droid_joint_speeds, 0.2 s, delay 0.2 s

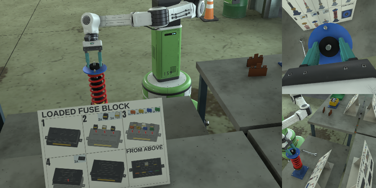R joints 48 98 99 83 103 94 -119, 510 -633 378, 42 -8 -90, -20 -98 0, 51. Torso joints 374. Base. Camera 1956 -813 1079, -82 24 -53, 30 95 -4

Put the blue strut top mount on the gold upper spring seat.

[0.00, 0.00, 0.00, 0.00, 0.00, 0.00, 0.00, 0.29, 0.000, 0.000, 0.000, 0.00]
